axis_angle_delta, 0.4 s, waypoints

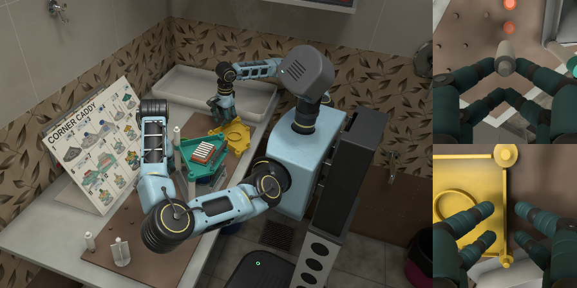R 438 -229 65, -1 0 -100, 96 -28 -1, 20, tips 19 -18 131, 19 18 131, -19 18 131, -19 -18 131. L 370 273 187, 1 0 -100, -64 -77 -1, 14, tips 19 15 130, 19 -15 130, -19 -5 128, -19 5 128. Base. Camera -134 835 904, 38 -68 -63, -85 -52 4

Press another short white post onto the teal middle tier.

right position: 0.0 0.0 0.0; gripper: 2.0; thumb: 0.0 0.0 0.0; index: 0.0 0.0 0.1; middle: 0.0 0.0 0.0; ring: 0.0 0.0 0.0
left position: -7.0 -5.9 5.1; rotation: -0.29 0.96 -0.01 0.8; gripper: 0.0; thumb: 0.0 -2.1 -1.1; index: 0.0 3.3 -2.0; middle: 0.0 2.6 -1.8; ring: 0.0 -2.6 -1.8
base: 0.0 0.0 0.0
